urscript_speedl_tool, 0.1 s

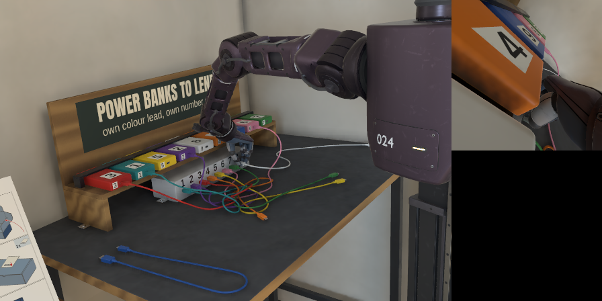R 5 449 1378, 6 100 6, 67 -9 74, 10, tips 9 29 103, 16 51 105, 5 52 105, -9 36 47, -18 35 42. Base. Camera 1322, -2 29 96, 100 9 0

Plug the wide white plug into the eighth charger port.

speedl(in_tool([0.000, 0.000, 0.000, 0.00, 0.00, 0.00]), a=5)
rq_move(255)
set_thumb([0.000, -0.010, 0.015])
set_index([0.005, 0.010, 0.003])
set_middle([-0.001, 0.005, 0.010])
set_ring([0.000, 0.000, 0.000])
set_little([0.000, 0.000, 0.000])
set_base([0.000, 0.000, 0.00])
